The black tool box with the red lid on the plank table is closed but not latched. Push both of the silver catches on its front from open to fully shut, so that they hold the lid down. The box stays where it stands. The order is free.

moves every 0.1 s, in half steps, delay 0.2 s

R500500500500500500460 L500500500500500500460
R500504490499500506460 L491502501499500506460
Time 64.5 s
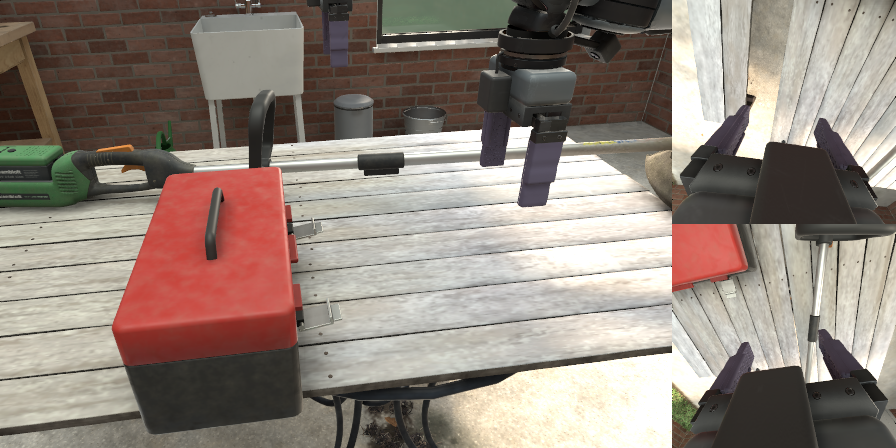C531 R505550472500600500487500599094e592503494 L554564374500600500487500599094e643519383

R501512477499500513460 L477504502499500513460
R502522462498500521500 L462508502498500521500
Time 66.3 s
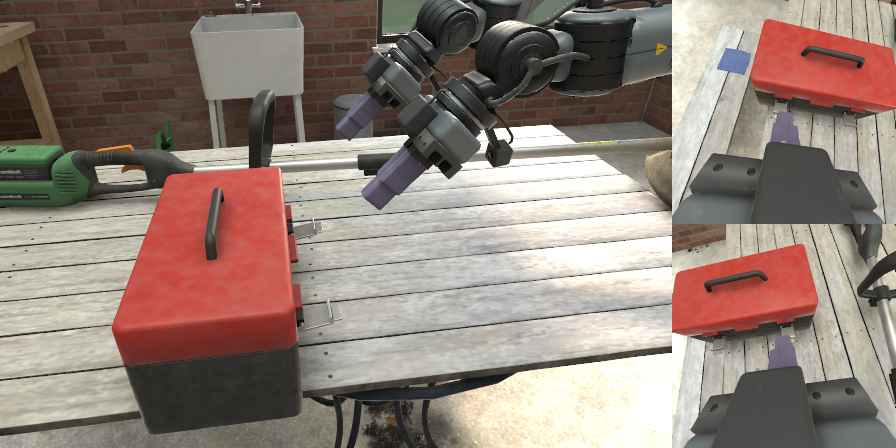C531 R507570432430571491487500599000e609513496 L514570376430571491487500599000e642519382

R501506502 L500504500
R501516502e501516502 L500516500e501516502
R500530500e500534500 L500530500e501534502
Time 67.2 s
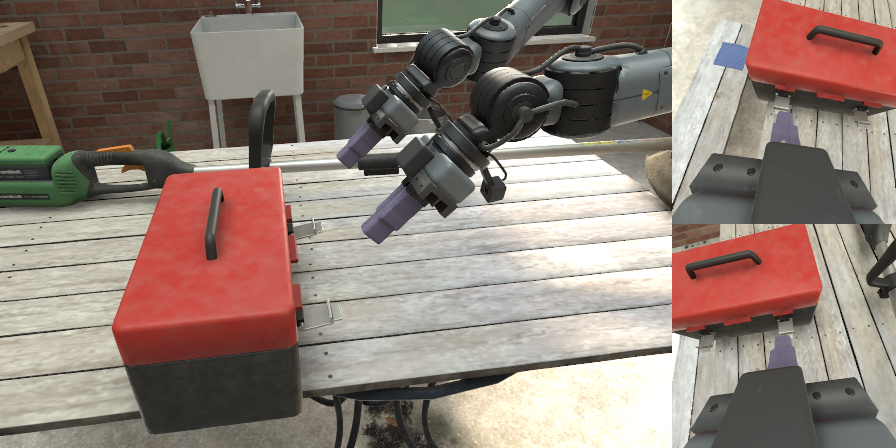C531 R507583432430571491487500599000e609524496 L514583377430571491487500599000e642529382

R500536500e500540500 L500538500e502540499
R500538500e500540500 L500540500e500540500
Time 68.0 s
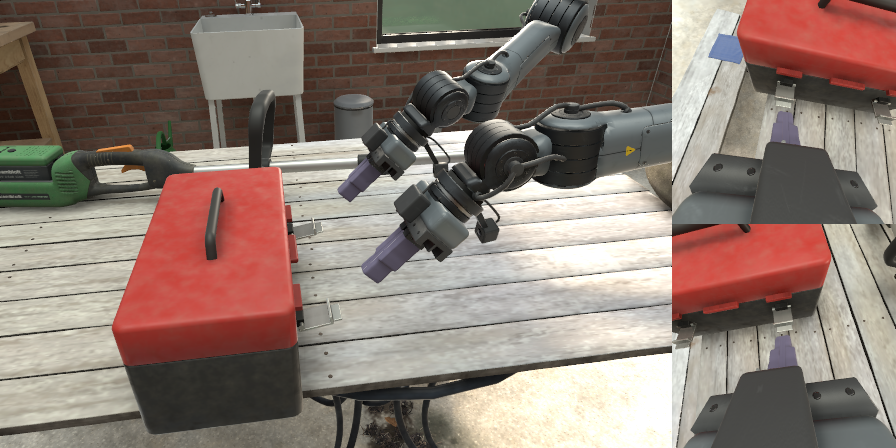C531 R507597432430571491487500599000e609541496 L514598377430571491487500599000e642546382

hold
R500504500 L500504500
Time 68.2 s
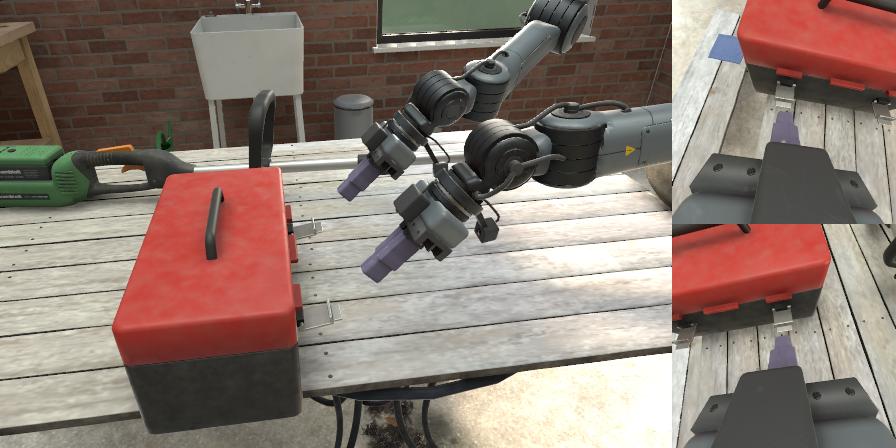C531 R507597432430571491487500599000e609541497 L514597377430571491487500599000e642547382

R500520500 L500518500
R502538499 L500536500
R498554497 L497554500
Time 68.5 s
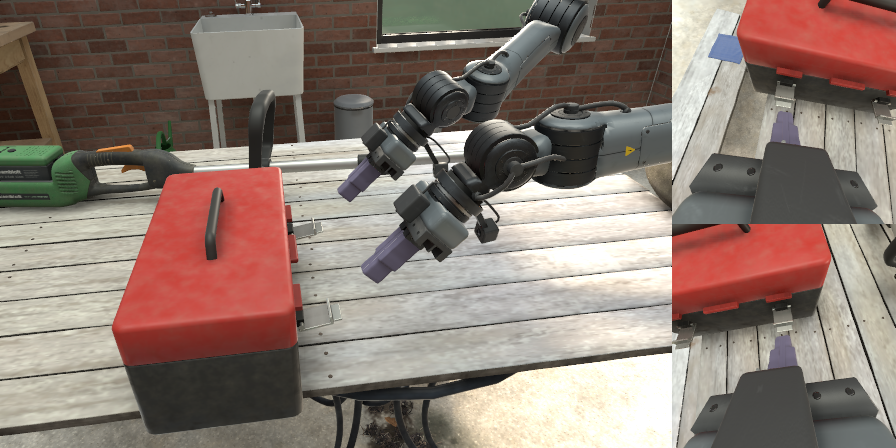C531 R507598432430571491487500599000e609541496 L514598377430571491487500599000e642546382

R490566497 L492566499
R482566498 L483566497
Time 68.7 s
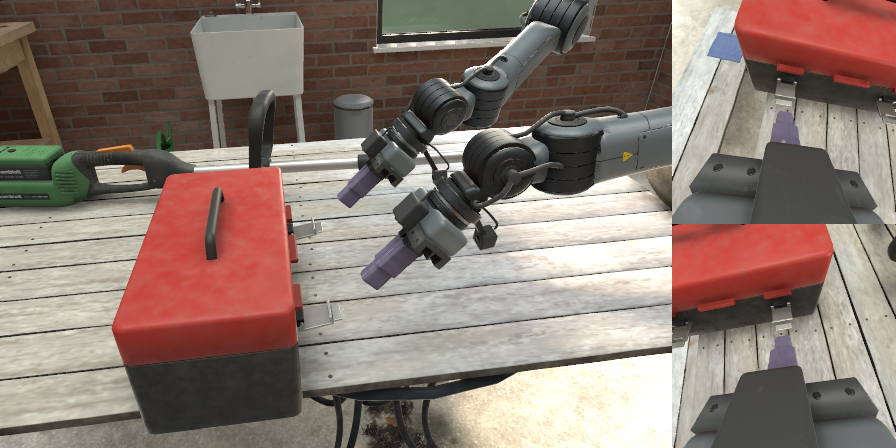C531 R507602432430571491487500599000e609541495 L514602377430571491487500599000e641546382

R474556499 L476556497
R470536496 L470536496
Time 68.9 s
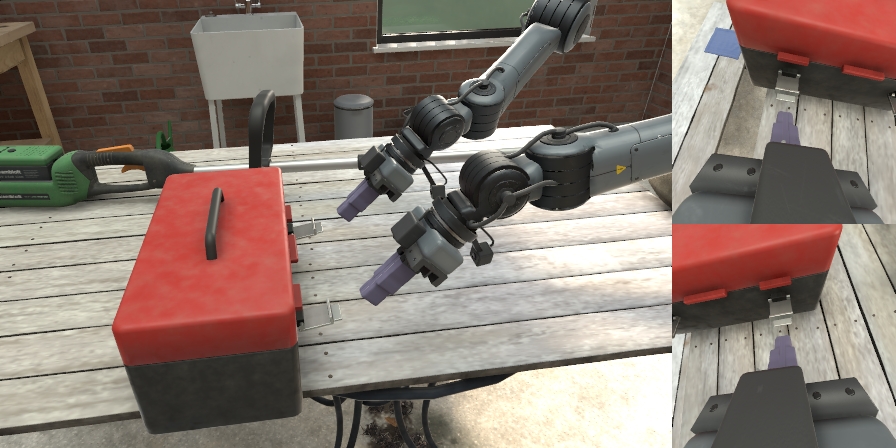C531 R506609432430571491487500599000e608539491 L513609376430571491487500599000e639546382

R469516495 L469516495
R475492496 L475492496
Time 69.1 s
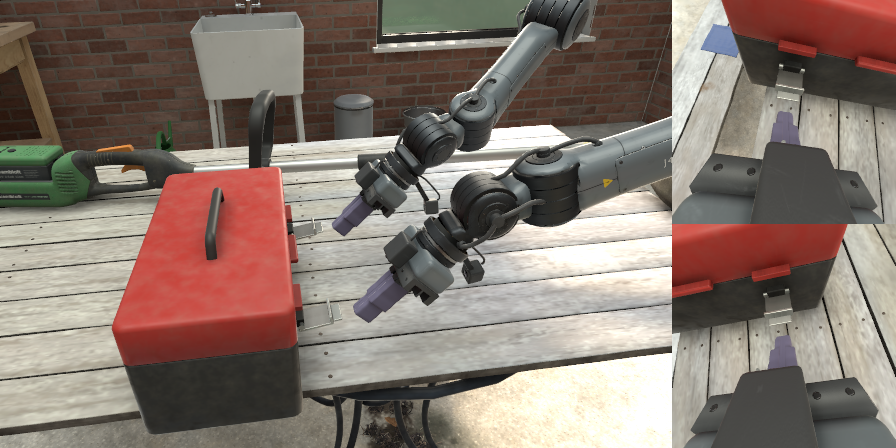C531 R503615432430571491487500599000e604536486 L511615376430571491487500599000e634545382

R482474498 L482474498
R490466503 L490466500500500500500
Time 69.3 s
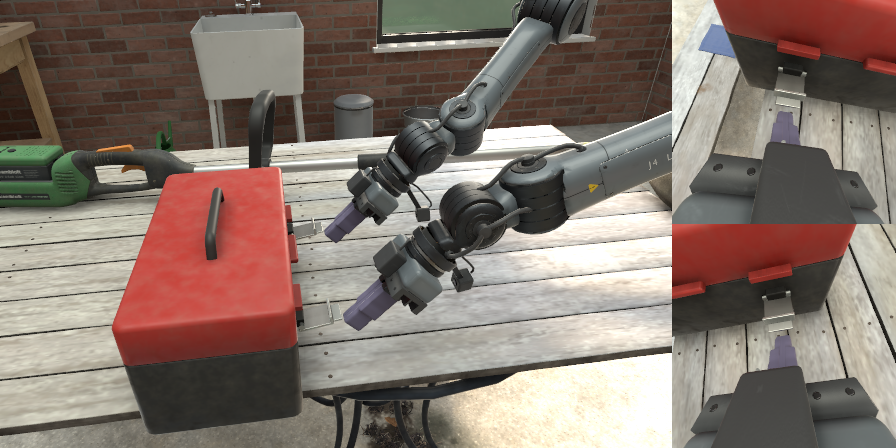C531 R500617431430571491487500599000e600533482 L507617375430571491487500599000e629543382

R491462501 L488460501
R484462499 L484462499
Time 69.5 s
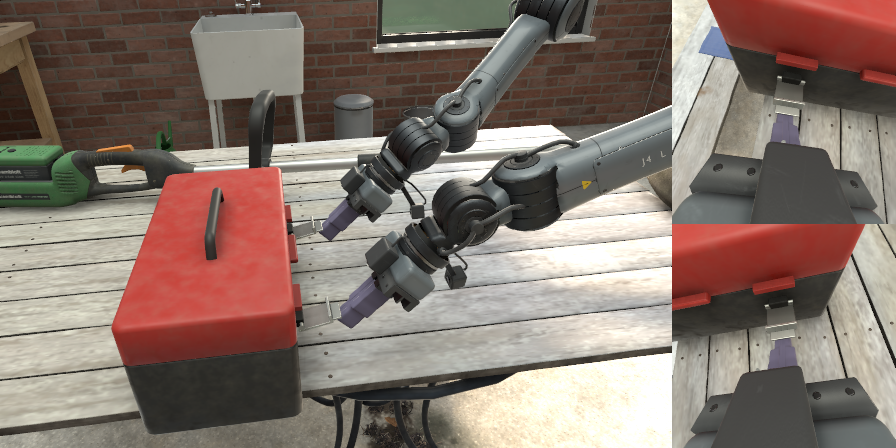C531 R498615431430571491487500599000e599532483 L505615375430571491487500599000e628543382

R479466498 L482468498
R476472497 L478474496
